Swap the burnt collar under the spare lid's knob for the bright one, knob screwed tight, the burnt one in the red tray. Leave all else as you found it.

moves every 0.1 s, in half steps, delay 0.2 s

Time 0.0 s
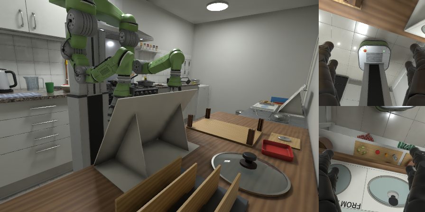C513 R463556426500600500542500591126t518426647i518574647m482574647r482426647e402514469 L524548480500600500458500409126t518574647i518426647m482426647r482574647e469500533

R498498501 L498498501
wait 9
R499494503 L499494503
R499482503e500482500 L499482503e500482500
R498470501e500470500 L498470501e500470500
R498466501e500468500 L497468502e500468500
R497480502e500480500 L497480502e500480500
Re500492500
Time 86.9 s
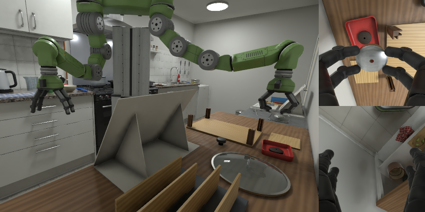C513 R388550417500600500600500499126t518426647i518574647m482574647r482426647e401511489 L629542418500600500431500572037t518527630i518474631m482473631r482526631e562489456

L449524461500516500500
L429538444500524500500
L417546430500528500500
L412548426500528500500
L411550427500528500500
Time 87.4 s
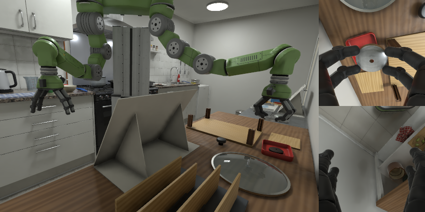C513 R388550417500600500600500499126t518426647i518574647m482574647r482426647e401511489 L617549408500600500441500581037t518527630i518474631m482473631r482526631e556494454

L411550427497528499500
L412550426497530499500
L414548429498528501500
L422546436500526500500
L435542448500520500500
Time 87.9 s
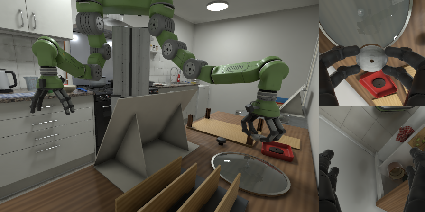C513 R388550417500600500600500499126t518426647i518574647m482574647r482426647e401511489 L595563388500600500464500593037t518527630i518474631m482473631r482526631e544500446

L458530466497514499500
L478518484
L492506497498502501500
L496500502
hold
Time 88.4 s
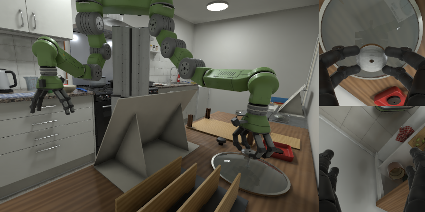C513 R388551416500600500600500499126t518426647i518574647m482574647r482426647e401511489 L583572378500600500476500597037t518526630i518474631m482473631r482526631e538500440

hold
L498502501
L497506499
L496512497
L498512496
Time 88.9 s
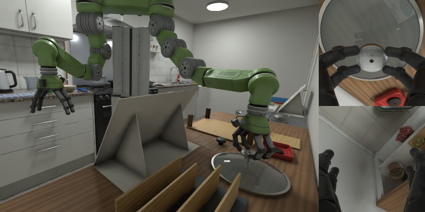C513 R388550417500600500600500499126t518426647i518574647m482574647r482426647e401511489 L583573378500600500477500597037t518526630i518474631m482473631r482526631e538499440

L497514499
L498516501
L498518501
L497520504
L497518504
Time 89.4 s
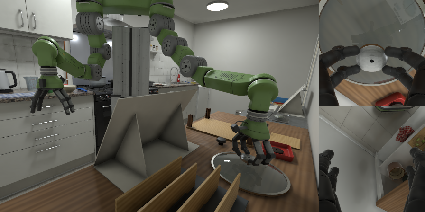C513 R388550417500600500600500499126t518426647i518574647m482574647r482426647e401511489 L583577377500600500477500597037t518526630i518474631m482473631r482526631e539497438

L499512503
hold
hold
L498496501
hold
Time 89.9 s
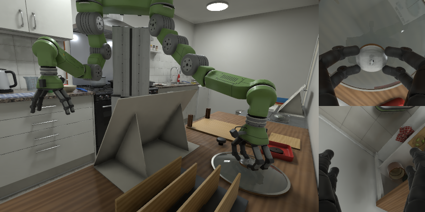C513 R388550417500600500600500499126t518426647i518574647m482574647r482426647e401511489 L583581377500600500477500597037t518526630i518474631m482473631r482526631e540496437

hold
Lt500490495i500517492m500517492r500483492
Lt500496499i500506498m500506498r500494498
Lt500501500i500499500m500499500r500501500
L497498504t500502500
Lt500503500i500497500m500497500r500502500
Lt500503500i500497500m500497500r500503500
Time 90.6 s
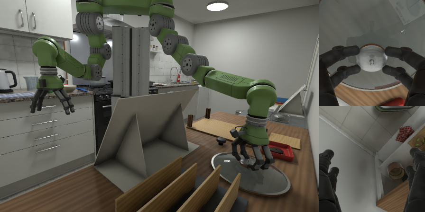C513 R388550417500600500600500499126t518426647i518574647m482574647r482426647e401511489 L583581377500600500477500597038t518527631i518473631m482473631r482527631e540496437

Lt500503500i500496500m500497500r500504500
hold
Lt500501500i500499500r500501500
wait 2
L496490502
L496480502
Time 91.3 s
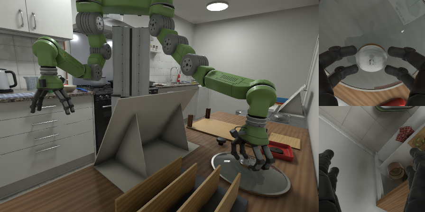C513 R388550417500600500600500499126t518426647i518574647m482574647r482426647e401511489 L583581377500600500477500597046t518531631i518469631m482469631r482531631e540496437

L499466503
L501456506500498500500
L513444516499490498500
L524442530500480500500
L535444551500468500500
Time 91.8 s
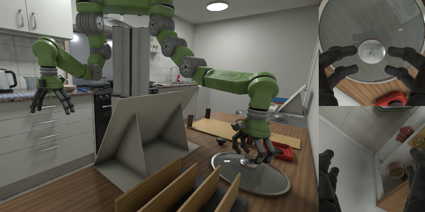C513 R388551417500600500600500499126t518426647i518574647m482574647r482426647e401511489 L583574377500600499475501597046t518531631i518469631m482469631r482531631e539498439

L539450572501458502500t500498500i500502500m500502500r500499500
L525468593501454502500t500499500i500504499m500504499r500496499
L509486605503454501500t500498500i500501500m500502500r500499500
L488506612503460501500t500499500
L474516610503464501500i500499500m500499500
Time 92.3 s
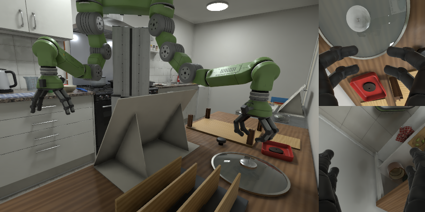C513 R388550417500600500600500499126t518426647i518574647m482574647r482426647e401511489 L591562394500600499446501584043t518530631i518472631m482471630r482529630e539505449

L460526606503468501500
L453532601503470501500
L455536591503476501500
L463536573501480502500
L475530547501488502500
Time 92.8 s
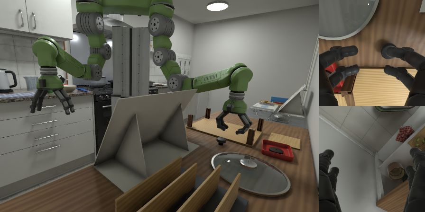C513 R388551417500600500600500499126t518426647i518574647m482574647r482426647e401511489 L583568420501600499424501565043t518529631i518471631m482471630r482529631e527519469

L487520523503494501500
L496510509502498499500
hold
hold
hold
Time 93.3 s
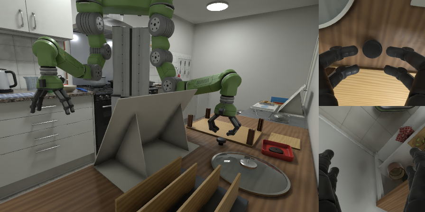C513 R388551417500600500600500499126t518426647i518574647m482574647r482426647e401511489 L579573429500600500419500558043t518529631i518471631m482471630r482529631e520523476

L499506503
L499516503
L499528503
L499536503
L498538501
L498534501t500497500i500503500m500503500r500497500
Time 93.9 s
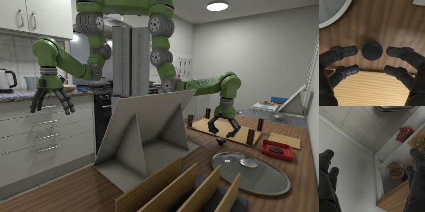C513 R388550417500600500600500499126t518426647i518574647m482574647r482426647e401511489 L579577429500600500419500558043t518529631i518471631m482471630r482529631e519524477

L499524503t500491500i500508500m500508500r500492500
L497514504t500489500i500512500m500512500r500488500
L499506503t500498499i500505498m500504498r500495498
Lt500496497i500510495m500510495r500490495
Lt500491495i500515491m500516491r500485491
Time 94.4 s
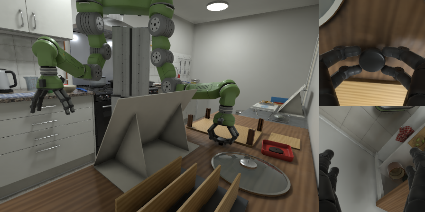C513 R388550417500600500600500499126t518426647i518574647m482574647r482426647e401511489 L579585429500600500419500558028t518521631i518478631m482478631r482522631e519524477

Lt500490495i500516492m500516492r500484491
Li500514493m500514493
Lm500513494r500485493
L498492501
L496482502
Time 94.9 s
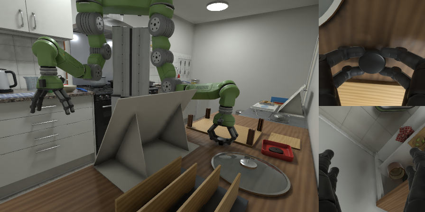C513 R388551417500600500600500499126t518426647i518574647m482574647r482426647e401511489 L579585429500600500419500558022t518519629i518482628m482481628r482519628e519525477

L496468502
L499450503
L502434499
L499424494
L500424478501502502500
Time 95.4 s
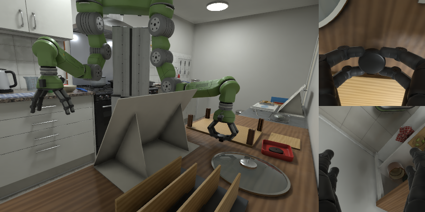C513 R388551417500600500600500499126t518426647i518574647m482574647r482426647e401511489 L579579429501600500419501559022t518519629i518482628m482481628r482519628e519524477

L502428456501504502500
L505442427500506500500
L509464403500508500500
L509482385501510502500
L508492379500510500500
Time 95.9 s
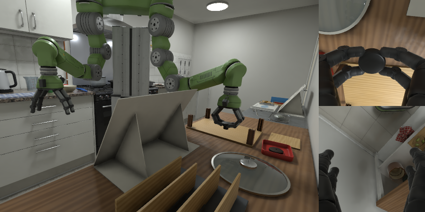C513 R388550417500600500600500499126t518426647i518574647m482574647r482426647e401511489 L580561420501600500420501560022t518519629i518482628m482481628r482519628e524519470

L509500381497510499500
L509508385497510499500
L506522402497508499500
L504540421497506499500
L501546450
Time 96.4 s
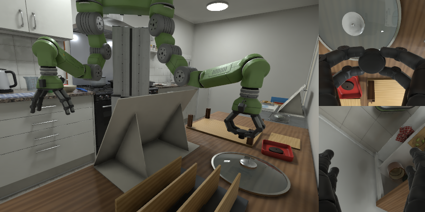C513 R388551416500600500600500499126t518426647i518574647m482574647r482426647e401511489 L582561390500600501426499567022t518519629i518482628m482481628r482519628e535507449

L500534473495502498500
L498520492
hold
hold
hold
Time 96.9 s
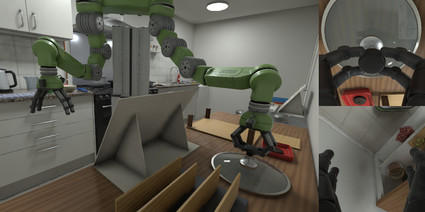C513 R388551416500600500600500499126t518426647i518574647m482574647r482426647e401511489 L583569377500600500428500570022t518519629i518482628m482481628r482519628e538499439

hold
hold
hold
L501498502
hold
hold
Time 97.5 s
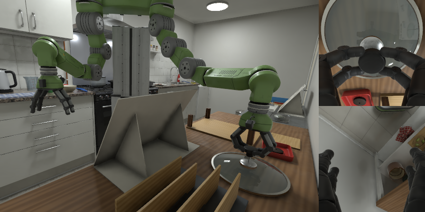C513 R388551417500600500600500499126t518426647i518574647m482574647r482426647e401511489 L583570377500600500428500570022t518519629i518482628m482481628r482519628e538499440

L496498502
hold
hold
L496502502
L496506502
L496510502
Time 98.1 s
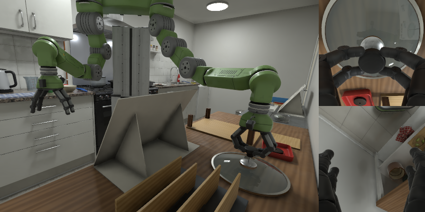C513 R388551417500600500600500499126t518426647i518574647m482574647r482426647e401511489 L584570377500600500428500570022t518519629i518482628m482481628r482519628e538499440

L496510502
L496512502
L496510502
L498508501
L499504503t500491495i500513494
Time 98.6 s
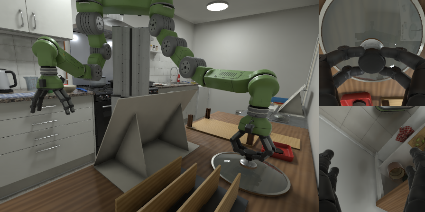C513 R388550417500600500600500499126t518426647i518574647m482574647r482426647e401511489 L583574377500600500428500570021t518519629i518482628m482481628r482519628e538499439

L499502503
hold
hold
hold
L498502501500550500500
L498504501500600500500
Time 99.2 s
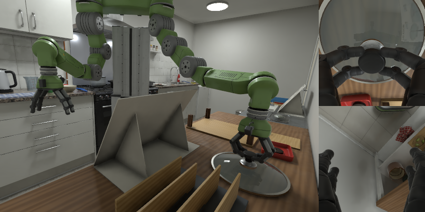C513 R388551417500600500600500499126t518426647i518574647m482574647r482426647e401511489 L583575377500600500428500570021t518519628i518482628m482481628r482519628e539498439

L499504503499624498500
L499504503499626498500
L498504501502628499500
L498504501502628499500
L498504501502628499500
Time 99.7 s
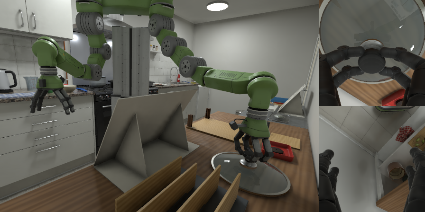C513 R388551417500600500600500499126t518426647i518574647m482574647r482426647e401511489 L583575377500600499498501600021t518519628i518481628m482481628r482519628e539498439

L499504503500626500500
L498504501500628500500
L498504501500628500500
L498504501501628497500
L498504501502626499500
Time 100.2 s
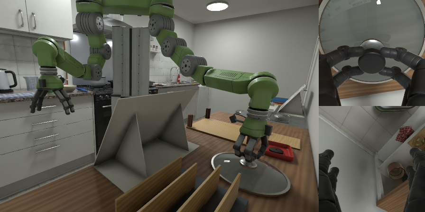C513 R388551417500600500600500499126t518426647i518574647m482574647r482426647e401511489 L583575377500600499589500545021t518519628i518482628m482481628r482519628e539497438

L498504501500626500500
L498504501500628500500
L496504502500628500500
L496504502502628499500
L496504502500626500500e498504501
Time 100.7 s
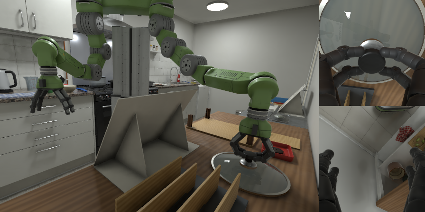C513 R388550417500600500600500499126t518426647i518574647m482574647r482426647e401511489 L583575377500600499579500439021t518519628i518482628m482481628r482519628e539496438

L496502502499626498500
L497502504499626498500
L496504502502628499500t500494497i500510496m500510496r500489495
L496504502502626499500t500498499i500504499m500504499r500496499
L497502504500626500500t500501500i500501500m500500501r500500501
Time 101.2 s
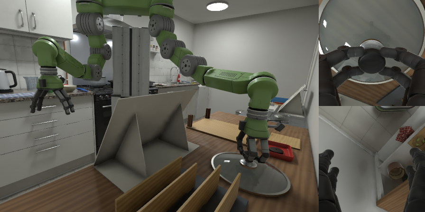C513 R388550417500600500600500499126t518426647i518574647m482574647r482426647e401511489 L583575377500600499479499402021t518519628i518482628m482481628r482519628e539497439

L497504504500626500500t500501500i500499500m500499500r500501500
L497504504500610500500t500502500i500499500r500501500
L496500502500528500500t500502500i500498500m500498500r500502500
L499498503500436500500t500506500i500495500m500495500r500505500
L499498503500386500500t500506501i500494501m500494501r500507501
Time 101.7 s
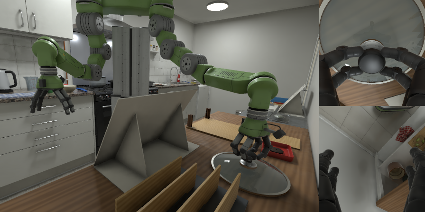C513 R388550417500600500600500499126t518426647i518574647m482574647r482426647e401511489 L583575377500600499404500473025t518521628i518479629m482479628r482520629e539495438

L499496503500376500500t500504502i500493502m500495502r500506502
L496496502500374500500i500497502m500498502r500503502
L496496502500374500500r500500501
L496498502498374501500i500501500
L499496503498374501500
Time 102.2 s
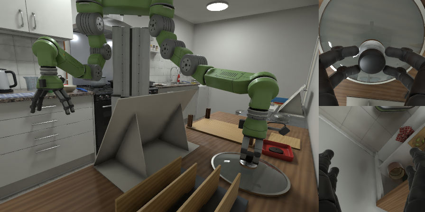C513 R388550417500600500600500499126t518426647i518574647m482574647r482426647e401511489 L583575377500600500457500410039t518527630i518472630m482473630r482528630e539496438

L497498504500374500500
L498496501500376500500
L498498501500376500500
L499498503500374500500
L497498504500374500500
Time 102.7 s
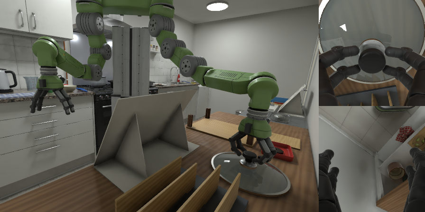C513 R388550417500600500600500499126t518426647i518574647m482574647r482426647e401511489 L583575377500600500563500422039t518527630i518473630m482473631r482527631e539497439

L496496502500374500500
L496498502500374500500
L498496501500376500500
L497498504498376501500
L499496503498374501500
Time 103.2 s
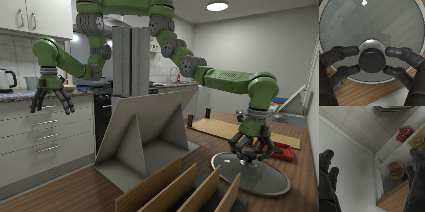C513 R388550417500600500600500499126t518426647i518574647m482574647r482426647e401511489 L583575377500600500597500524039t518527630i518473630m482473631r482527631e539498438

L497498504500374500500
L498496501500376500500
L497500504500374500500
L499498503500374500500t500497500i500503500m500503500r500497500
L499496503500374500500t500495500i500505500m500505500r500495500
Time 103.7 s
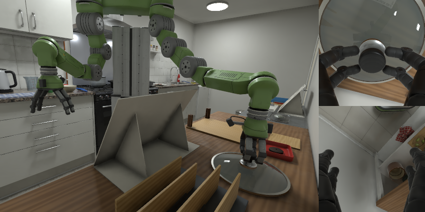C513 R388550417500600500600500499126t518426647i518574647m482574647r482426647e401511489 L583575377500600500522500598039t518527630i518473630m482473631r482527631e539498439

L497498504498384501500i500505500m500505500r500495500
L497498504497424499500t500497500i500505500m500505500r500495500
L496498502500470500500i500505500m500505500r500495500
Lt500498500i500499500m500501500r500499500
L498498501500500500500t500502500i500501500
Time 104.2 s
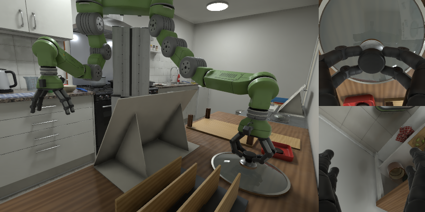C513 R388550417500600500600500499126t518426647i518574647m482574647r482426647e401511489 L583575377500600500430500571029t518522630i518478630m482478631r482522631e539499439

Lt500497498i500509496m500509496r500491496
Lt500491495i500517491m500517491r500483491
L497498504500508500500t500487494i500520489m500521489r500478488
L497498504500550500500t500489495m500519490
L497500504499596498500m500518490r500480489
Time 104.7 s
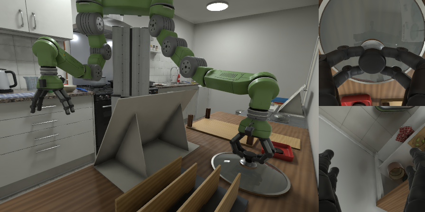C513 R388550417500600500600500499126t518426647i518574647m482574647r482426647e401511489 L583575377500600500428500570023t518520629i518481629m482482629r482520630e539498439

L497500504499622498500t500492496i500516492m500516492r500482491
L497500504500626500500t500491495i500518490m500517490r500480489
L497500504502626499500i500518491m500517491r500481490
L497500504500624500500i500517491
L497500504500624500500t501492496r500482490
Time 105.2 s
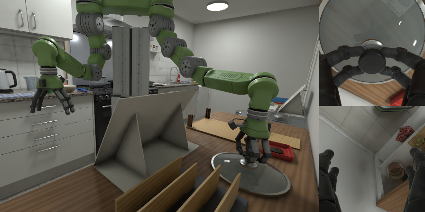C513 R388550417500600500600500499126t518426647i518574647m482574647r482426647e401511489 L583575377500600500510500599022t518520629i518481629m482482629r482519630e539498439

L497500504500626500500
L497500504499626498500i500516492m500516492r500482491
L499500503499626498500
L499500503502626499500
L499500503502626499500
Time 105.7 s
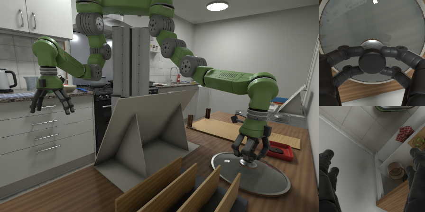C513 R388551417500600500600500499126t518426647i518574647m482574647r482426647e401511489 L583575377500600499594500534022t519519629i518481629m482482629r482519630e539498439

L499500503500626500500
L499500503500626500500
L499500503499626498500
L499500503499626498500e498504501
L499500503500626500500
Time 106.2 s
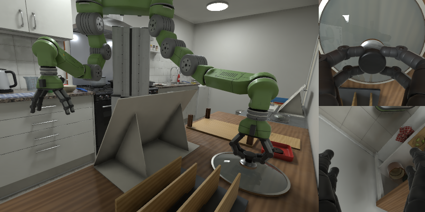C513 R388550417500600500600500499126t518426647i518574647m482574647r482426647e401511489 L583575377500600500572500430022t519519629i518481629m482482629r482519630e539496438

L498500501500626500500
L498500501500626500500
L498500501499626498500t499495498i500512495m500511495r500487494
L498500501499626498500t500498499i500505498m500504498r500495498
L498500501500626500500t500501500i500500501m500500501r500500501
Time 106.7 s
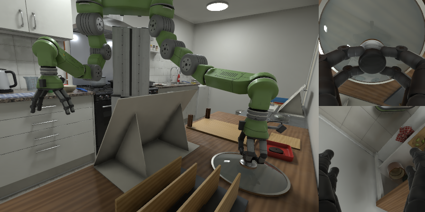C513 R388550417500600500600500499126t518426647i518574647m482574647r482426647e401512489 L583575377500600500468500405022t519519629i518481629m482482629r482519630e539496438

L498500501502626499500t500501500i500499500m500499500r500501500
L498500501500610500500t500502500i500499500m500499500r500501500
L496498502500526500500t500502500i500499500m500498500r500501500
L498494501500436500500t500506502i500495500m500494500r500505500
L498494501500384500500t500506501i500493500m500492500r500506500
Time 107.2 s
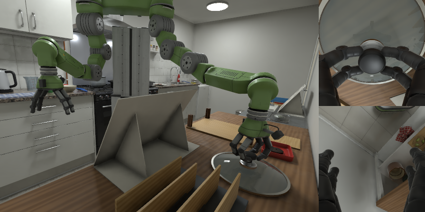C513 R388551417500600500600500499126t518426647i518574647m482574647r482426647e401512489 L583575377500600500403500477027t519522629i518479630m482480630r482522630e539494438

L498494501498374501500t500503500i500494500
L497496504497374499500t500501500i500498500m500498500r500502500
L497496504500374500500
L497498504500374500500m500501501
L498496501500376500500
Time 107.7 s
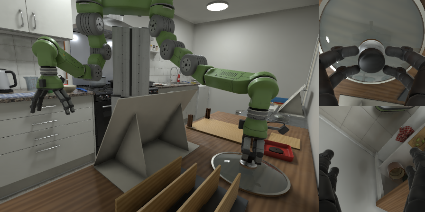C513 R388550417500600500600500499126t518426647i518574647m482574647r482426647e401512489 L583575377500600499468499405039t519527630i518472630m482472630r482527630e539496439

L497500504500374500500
L500496500500374500500
L496498502500374500500t499500500i500500501
L498496501500376500500
L497498504500376500500
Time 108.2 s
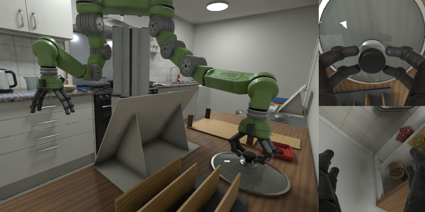C513 R388550417500600500600500499126t518426647i518574647m482574647r482426647e401512489 L583575377500600500571500430039t519527630i518473630m482473631r482527630e539497439

L499496503500374500500
L497498504500374500500
L498496501498374501500
L496498502498374501500
L499498503500374500500
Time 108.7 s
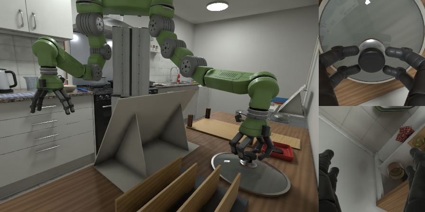C513 R388550417500600500600500499126t518426647i518574647m482574647r482426647e401512489 L583575377500600500594500534039t518527630i518473631m482473631r482527630e539498438

L497498504500376500500
L497498504500376500500
L496498502500374500500
L500496500500374500500t500497500i500503500m500503500r500498500
L499496503498374501500t500495500i500505500m500505500r500495500
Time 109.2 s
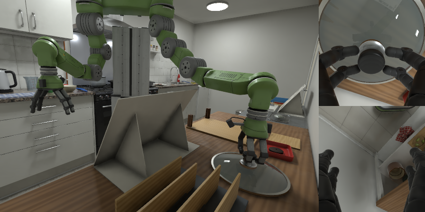C513 R388550417500600500600500499126t518426647i518574647m482574647r482426647e401512489 L583575377500600500510500599039t518527630i518473631m482473631r482527630e539499439

L497496504498382501500i500505500m500505500
L497498504500424500500t500497500i500505500m500505500r500495500
L496498502500470500500i500505500m500505500r500495500
Lt500498500i500501500m500500499
Lt500500499i500504498m500504498r500497499
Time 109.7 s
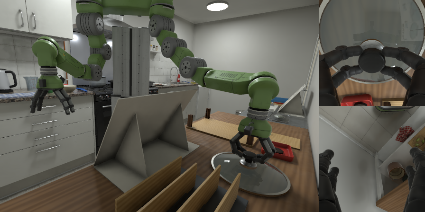C513 R388550417500600500600500499126t518426647i518574647m482574647r482426647e401512489 L583575377500600500429500570028t518522630i518479631m482479631r482522630e539499439

L499498503499510498500t500496497i500511494m500512494r500490495
L499502503499550498500t500493496i500515492m500516492r500486493
L497502504500596500500m500514493
L497502504502620499500t500493497i500513494r500486493
L497500504502626499500t500492497i500515493m500514493r500484492
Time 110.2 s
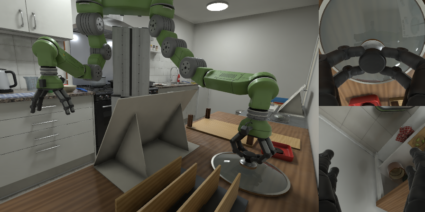C513 R388550417500600500600500499126t518426647i518574647m482574647r482426647e401512489 L583575376500600499446501584023t518521629i518482629m482482629r482520629e539499439

L497500504500626500500t500491496i500516492m500516492r500482491
L497500504500626500500i500517491m500517491r500482490
L497500504500626500500
L499500503500626500500r500482491
L499500503500626500500
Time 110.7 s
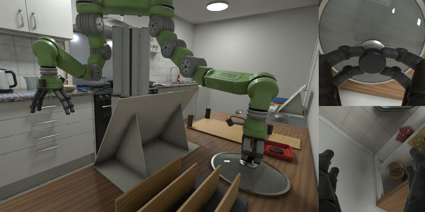C513 R388551417500600500600500499126t518426647i518574647m482574647r482426647e401512489 L583575377500600500552500585022t518520629i518482629m482482629r482519629e539498439

L499500503499624498500
L499500503499624498500
L499500503500626500500
L499500503500626500500
L498500501499626498500
